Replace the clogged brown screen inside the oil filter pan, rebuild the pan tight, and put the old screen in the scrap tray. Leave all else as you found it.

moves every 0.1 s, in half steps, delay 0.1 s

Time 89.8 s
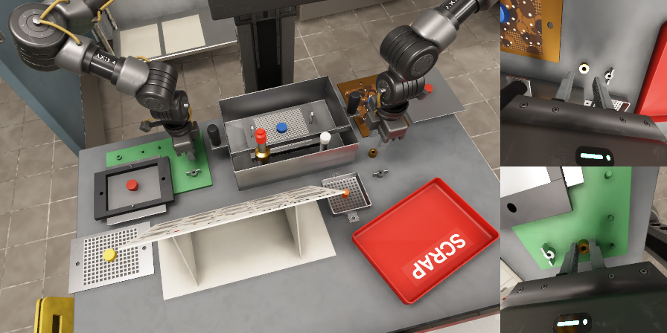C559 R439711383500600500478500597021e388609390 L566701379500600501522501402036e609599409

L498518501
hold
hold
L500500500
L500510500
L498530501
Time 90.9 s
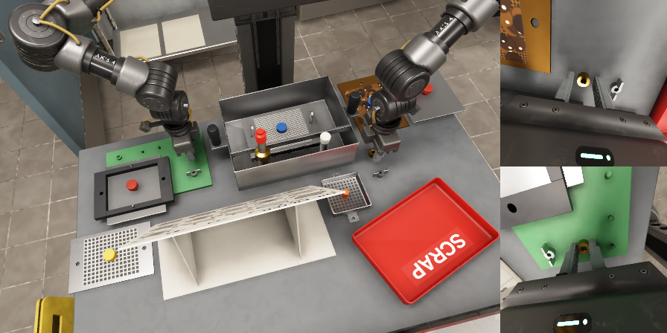C559 R439711383500600500478500597021e388609390 L566713379500600500522500402036e607609407

hold
L501500502500500500464
hold
L500500500
hold
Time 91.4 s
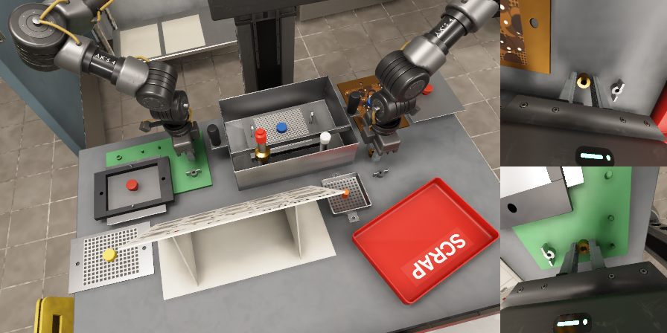C559 R439711383500600500478500597021e388609390 L566713379500600500522500402022e607609408

hold
hold
R500490500 L500488500
R500470500 L500466500
R504442505 L497438503
R512418512 L494412505e508436512
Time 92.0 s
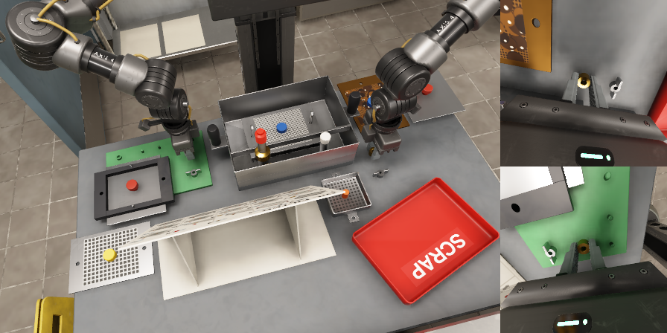C559 R439708383501600500478500597021e387607390 L565710379500600500522500402021e607607408

R523408522 L482402513e499426512
R540414535 L466404522e491432509
R560432541 L445422534e477444502
R579456539 L429446543e464462492
R592476533 L417470551e451476485
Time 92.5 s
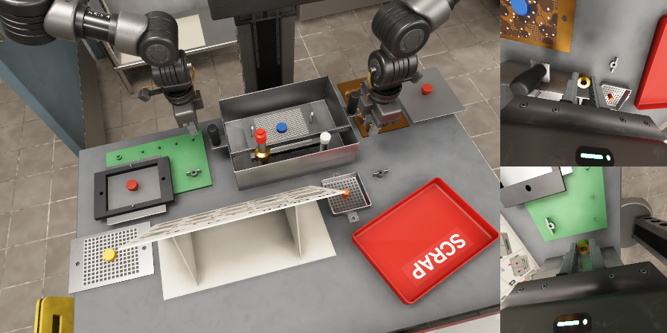C559 R448687390501600499478501597021e392592390 L558687383500600499522499403021e606590410

R598492524 L410490554501500502500e442490478
R602500513 L407502555e431500474
R603504504500500500500 L408506555e425504475
R593504497 L417506551e427504478
R569502493 L437504540
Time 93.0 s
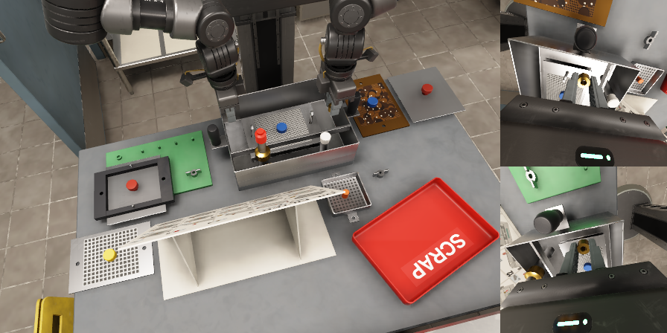C559 R474684395500600500478500597021e421588381 L535684398500600500522500403021e589588404

R543500494 L460502527
R519500498
L496500502
R500500500
hold
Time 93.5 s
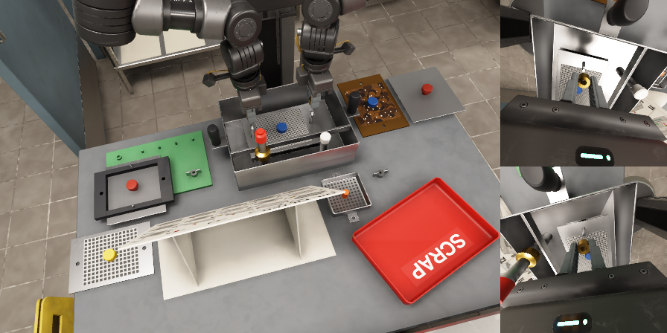C559 R484684394500600500478500597021e432588380 L525685403500600500522500403021e580588402

hold
R498520501 L500520500
R496538502 L500538500
R498542501 L500542500
R499534498 L500534500
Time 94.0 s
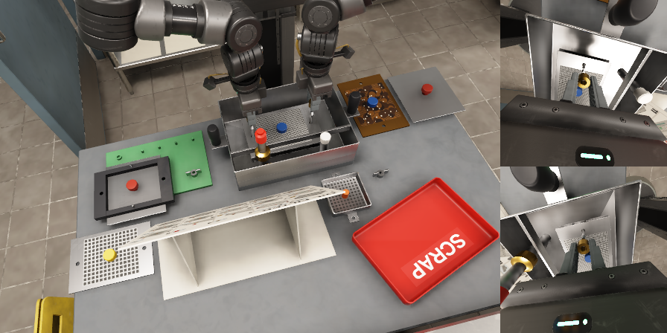C559 R484689394500600500478500597021e432592379 L525689403500600500522500403021e580592401

R500530500 L501532502
R501534502 L501534502
R501546502e506534493 L501544502
R500552500e508538494 L500552500
R499544498e505534496 L500544500
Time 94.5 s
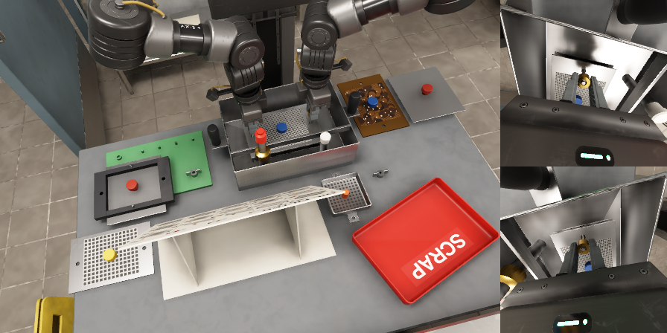C559 R484699394500600500478500597021e434600377 L525699404500600500522500403021e579600399

R500530500e505524498 L500530500
L501514502500500500500
hold
R500502500 L500500500
R500502500
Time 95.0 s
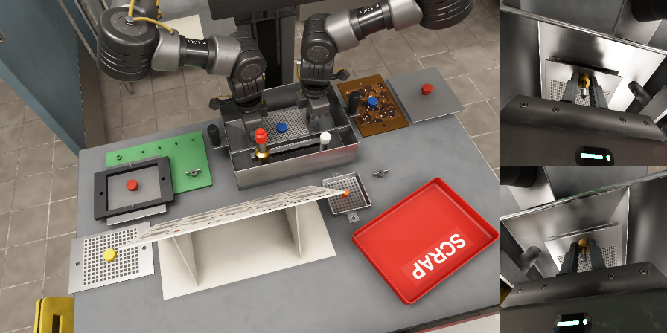C559 R484706394500600500478500597021e435605376 L526706403500600500522500402021e578606399

hold
hold
R500500500500500500515 L500500500500500500515
hold
hold
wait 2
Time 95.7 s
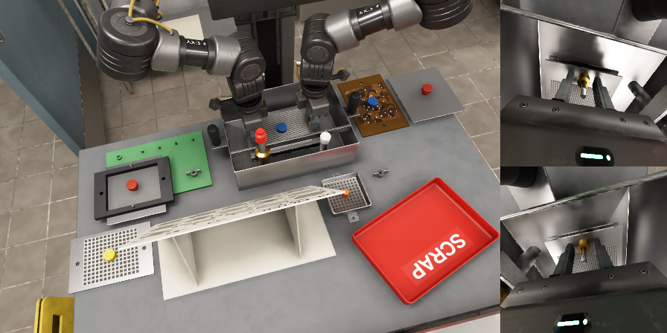C559 R484706394500600500478500597036e434606376 L525706403500600500522500402036e578606399

hold
R500488500 L500488500
R500466500 L500468500
R497438497500498500500 L502442499e508448507
R490412493500496500500 L505418498e513428514
R479398483498490501510 L517410484500500500496e529424520
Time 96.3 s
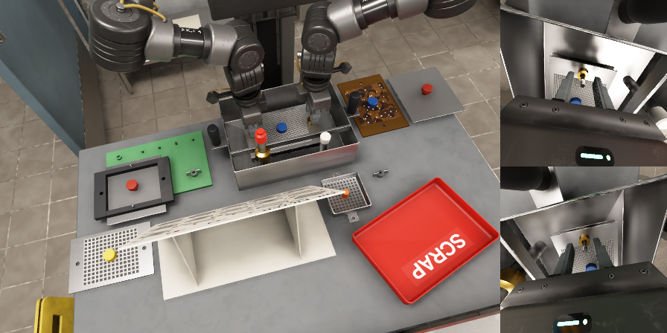C559 R483697393500600500477500597036e433600377 L526697403500600500522500403036e579601399

R467400471496484502500 L535418466502498499500
R452418458497478503500 L554444449502496499500
R439440442497470503500 L567472435
R430466433497466503500e430474525 L573496428500498500500
R424488429495464504500 L576506426500496500500
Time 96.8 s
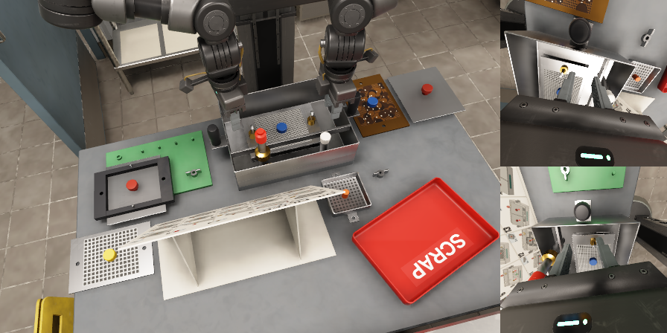C559 R471675383499600497458503590046e418582383 L538682391500600501524501403032e590587405

R425508431494462505500 L573514429499496498500
R426520433493462503500 L573518429499496498500e527512507
R425528431493462503500 L573526429e521516504
R424530429493462503500 L569536434498496501500e518524501
R425532431494464505500 L561554442
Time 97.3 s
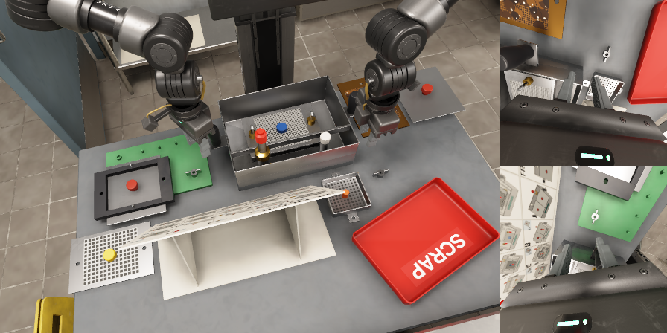C559 R451678364498600491429505571046e401584388 L558687372500600501527501404032e600590408

R425532431494464505500 L551572453
R427530430493462503500e466520511 L533574467499498498500
R424532429493462503500e464528512 L517564484
R425532431493462503500e465540509 L505542496
R426532433493462503500 L500518500
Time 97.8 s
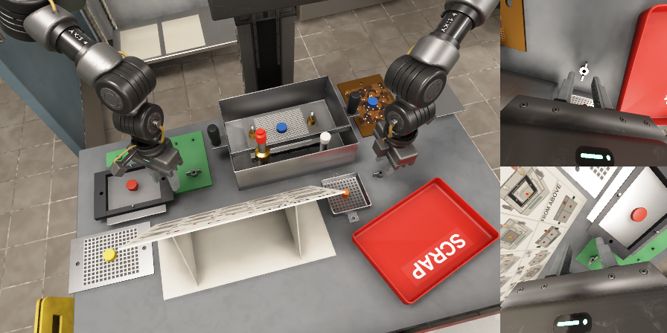C559 R431687345499599485410505542046e391591391 L568704363500600501529501404032e600602405

R427530432493462503500e476536506
R427530432493462503500e485542500
R428532429493464503500 L500500500
R428532429493464503500
R429532431494462505500e510540489
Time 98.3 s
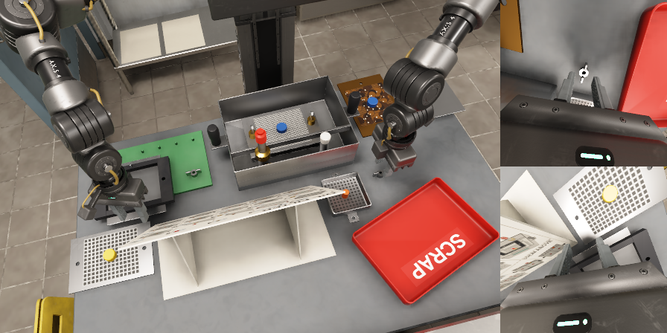C559 R411696327502598480400504509046e386601392 L568705363500600500529500404032e600604405

R428530429493462503500e517548484
R437528438493466503500e525546482
R452522452495474502500e530538480
R473514469496484502500
R491504484
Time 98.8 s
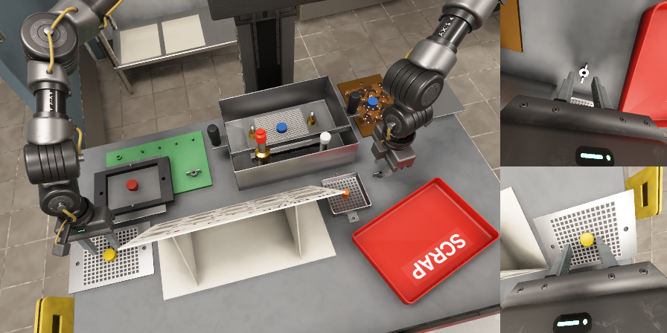C559 R394703312506597477402501480046e391612387 L568705363500600500529500404032e600604405

R499500498498498501500
hold
hold
R502520499
R503538501
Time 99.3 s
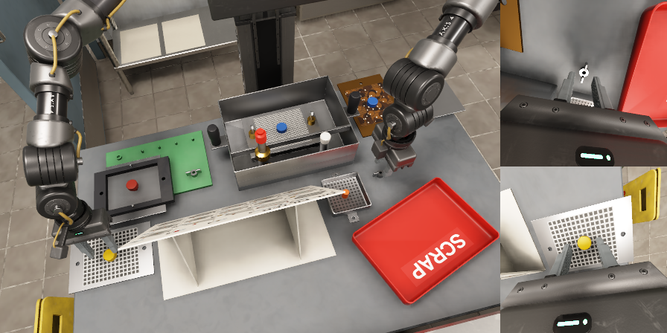C559 R394703311506597476402500478046e393614387 L568705363500600500529500404032e600604405

R502542504
R501532502
R500518500
hold
hold
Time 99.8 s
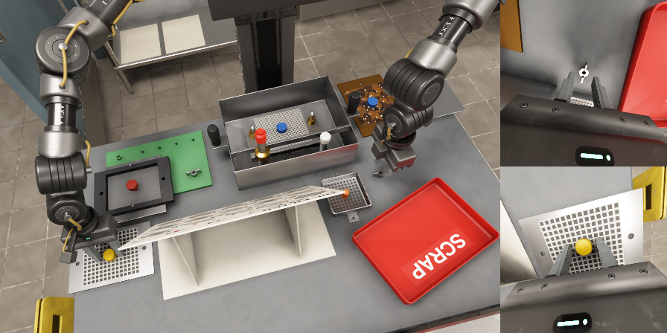C559 R394712311506597476402500478046e394619386 L568705363500600500529500404032e600604405

R503500501500500500460
R500500500500500500460
R500500500500500500460
R500498500500500500463
hold
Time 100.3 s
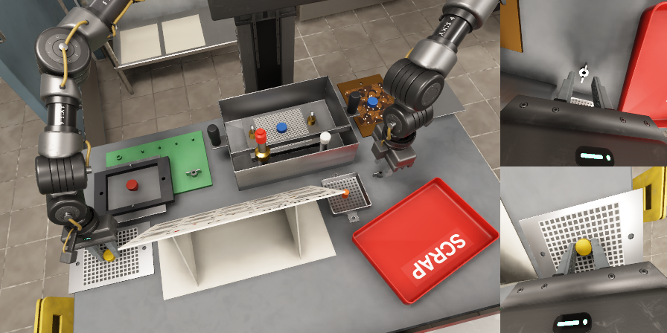C559 R394712311506597476402500478029e394619386 L568705363500600500529500404032e600604405

hold
R500494500
R500474500
R500446500
R501414502
R502390504
R502380504
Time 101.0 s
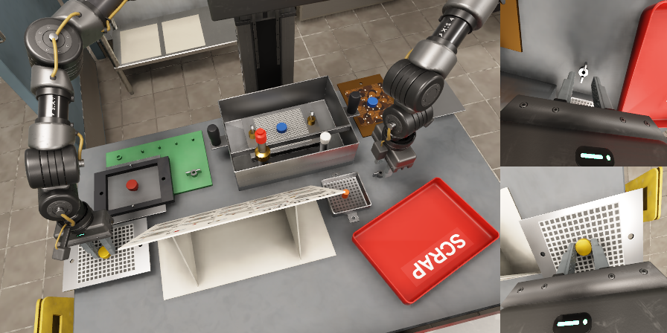C559 R394702311506597476402500478028e392613387 L568705363500600500529500404032e600604405

R501380506e493440510
R500382511e488440517
R501388522e482436523
R504392538e472432535
R507400554e461438544
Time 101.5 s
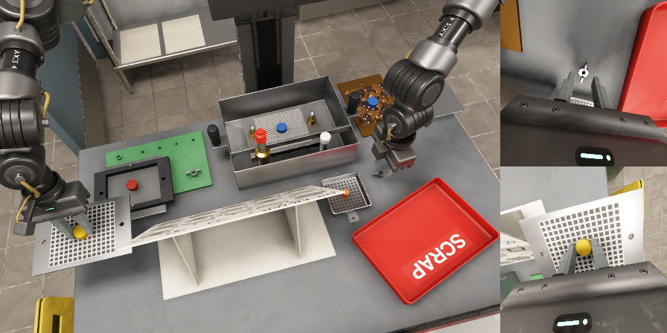C559 R394671313505597476402500478028e388595392 L568705363500600501529500404032e600604405

R517422576e443450559
R528450595e433470565
R540482603e437492559
R550502600e450498549
R561512595e466500535
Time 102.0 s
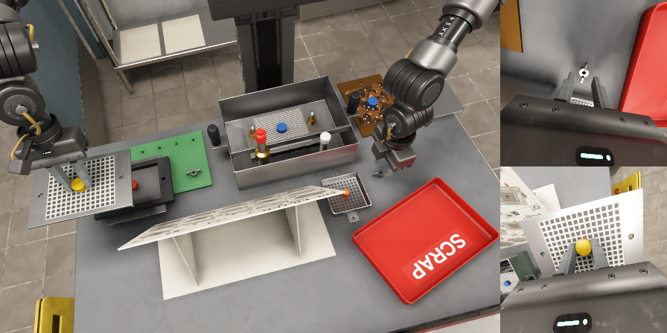C559 R400655334505597476402500478028e373585406 L568705363500600500529500404032e600604405

R573512592e479500522
R582514588e496490511
R585512580e511478500
R589514576e525474487
R592514572e537476475
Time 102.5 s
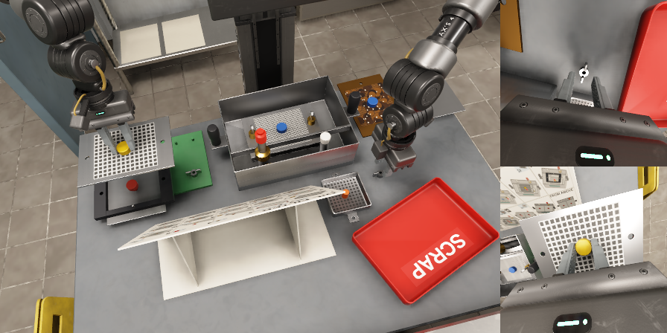C559 R419658357505597476402500478028e369583412 L568705363500600500529500404032e600604405

R596514566e549478463
R599514563e565472455
R602512559
R603514559
R605512553
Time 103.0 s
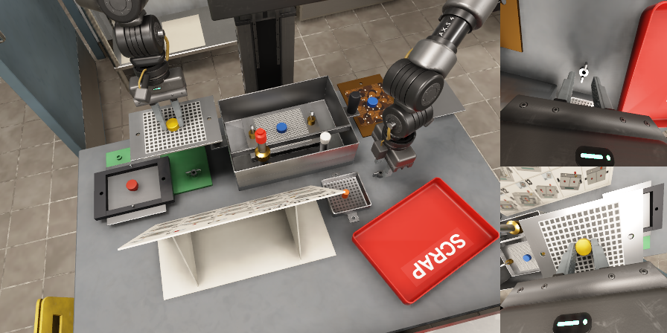C559 R444662374505597476402500479028e384576402 L568705363500600500529500404032e600604405

R606514551e622474449
R605514547e628478458
R607516546e637486464
R606520544500498500500e639494472
R606526540e640504480
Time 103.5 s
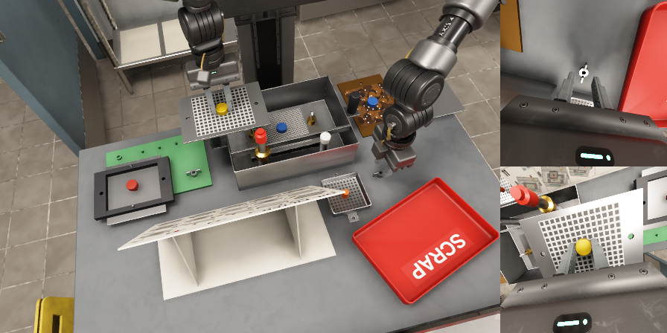C559 R471667387505597476402500479028e417570389 L568705363500600500529500404032e600604405

R602534537e632516486
R599542534e627528491
R590556529e619546492
R575568525e602558493
R549568515e569560493
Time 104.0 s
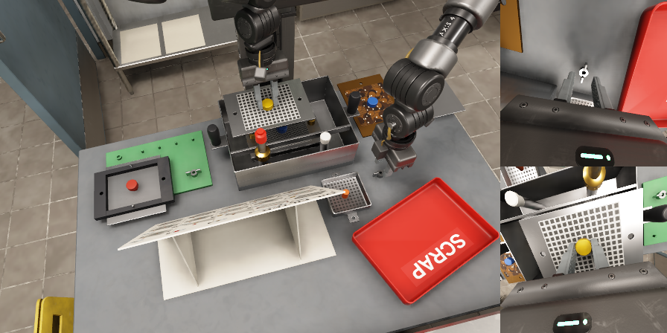C559 R498678396505597476402500478028e452576385 L568705363500600500529500404032e600604405

R523556507e539550493 L498500501
R505530502e515528495
R498508501e504508498
Re498498501
hold
